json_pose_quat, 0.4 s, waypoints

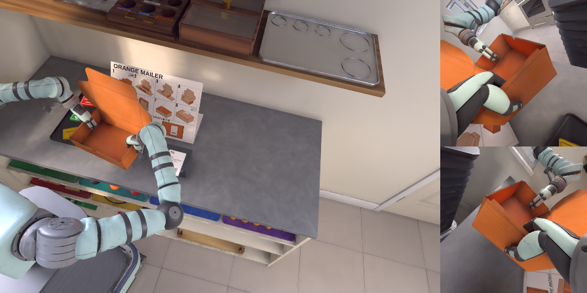R 457 -122 993, 0 1 -100, -1 100 1, 4, tips 13 32 103, 18 48 104, 4 49 103. L 455 118 992, 0 1 -100, -1 100 1, 4, tips 12 -31 103, 16 -47 104, 3 -47 103. Base. Camera 55 -614 1967, 51 17 -84, 45 -89 9
{"right": {"position": [0.457, -0.122, 0.993], "rotation": [0.000, 0.004, -1.000, -0.003], "gripper": 0.004, "thumb": [0.013, 0.032, 0.103], "index": [0.018, 0.048, 0.104], "middle": [0.004, 0.049, 0.103]}, "left": {"position": [0.455, 0.118, 0.992], "rotation": [0.002, -0.003, 1.000, 0.006], "gripper": 0.004, "thumb": [0.012, -0.031, 0.103], "index": [0.016, -0.047, 0.104], "middle": [0.003, -0.047, 0.103]}, "base": [0.000, 0.000, 0.000]}

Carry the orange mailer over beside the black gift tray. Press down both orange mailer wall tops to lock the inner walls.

{"right": {"position": [0.457, -0.118, 0.963], "gripper": 0.000, "thumb": [0.014, 0.050, 0.095], "index": [0.017, 0.041, 0.101], "middle": [0.004, 0.041, 0.098]}, "left": {"position": [0.456, 0.119, 0.962], "rotation": [0.001, -0.003, 1.000, 0.002], "gripper": 0.000, "thumb": [0.012, -0.048, 0.096], "index": [0.018, -0.041, 0.102], "middle": [0.004, -0.040, 0.099]}}
